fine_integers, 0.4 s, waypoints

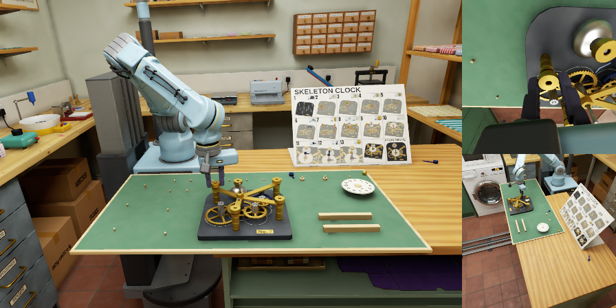R 259 -465 93, 0 0 -100, 97 25 0, 24. Base. Camera 364 -1211 482, -6 92 -38, 100 4 -5
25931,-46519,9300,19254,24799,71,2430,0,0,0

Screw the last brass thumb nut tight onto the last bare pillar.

26091,-45393,9189,27682,14955,-5,1596,-5,-12,1
